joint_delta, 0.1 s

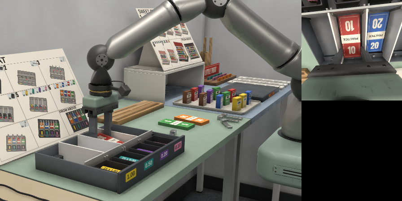R joints -30 46 10 77 -8 57 41, 542 369 48, 0 0 -100, 0 100 0, 55. Torso joints 449. Base. Camera -153 1290 415, 49 -84 -22, -86 -50 2

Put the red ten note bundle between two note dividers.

R499503499503499495501490
